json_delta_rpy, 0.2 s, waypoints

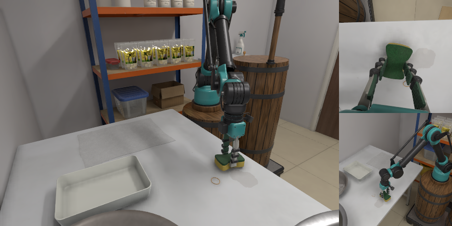R 535 498 34, 0 0 -100, 24 97 0, 44. Camera 1024 942 498, -44 -81 -40, -87 49 -3

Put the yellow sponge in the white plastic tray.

{"arm": {"position": {"x": 18.7, "y": -0.5, "z": 32.2}, "rotation": {"roll": -0.8, "pitch": 0.1, "yaw": 5.0}, "grip": 0.36}}
